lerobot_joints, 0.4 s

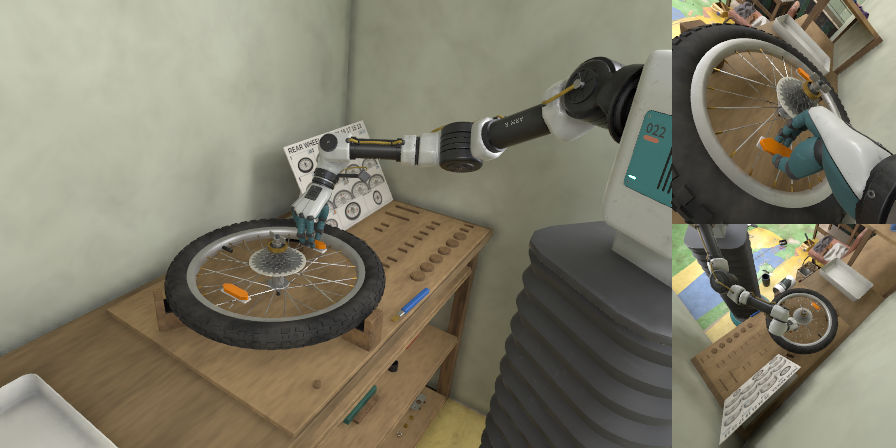R joints 16 55 58 88 -73 -73, 400 -576 896, 0 0 -100, 76 65 1, 16, tips 15 30 124, 24 61 126, 7 62 126, -10 43 55, -22 42 51. Torso joints 444. Base. Camera 647 453 1477, -25 -86 -45, -96 26 4
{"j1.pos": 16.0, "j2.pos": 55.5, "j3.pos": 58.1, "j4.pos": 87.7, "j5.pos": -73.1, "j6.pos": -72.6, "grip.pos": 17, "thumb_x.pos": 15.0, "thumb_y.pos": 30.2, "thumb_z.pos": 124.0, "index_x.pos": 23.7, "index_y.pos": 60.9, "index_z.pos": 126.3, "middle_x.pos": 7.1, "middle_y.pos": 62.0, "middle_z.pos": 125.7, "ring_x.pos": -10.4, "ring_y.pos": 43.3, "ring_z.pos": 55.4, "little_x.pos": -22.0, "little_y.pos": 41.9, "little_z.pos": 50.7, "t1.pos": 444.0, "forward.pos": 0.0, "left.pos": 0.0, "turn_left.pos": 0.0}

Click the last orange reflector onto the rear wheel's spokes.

{"j1.pos": 17.3, "j2.pos": 55.1, "j3.pos": 56.9, "j4.pos": 86.8, "j5.pos": -73.8, "j6.pos": -73.0, "grip.pos": 1, "thumb_x.pos": 18.5, "thumb_y.pos": 55.6, "thumb_z.pos": 114.8, "index_x.pos": 21.1, "index_y.pos": 45.5, "index_z.pos": 120.8, "middle_x.pos": 5.8, "middle_y.pos": 49.9, "middle_z.pos": 119.9, "ring_x.pos": -10.7, "ring_y.pos": 43.7, "ring_z.pos": 55.2, "little_x.pos": -21.5, "little_y.pos": 41.8, "little_z.pos": 50.7, "t1.pos": 444.0, "forward.pos": 0.0, "left.pos": 0.0, "turn_left.pos": 0.0}
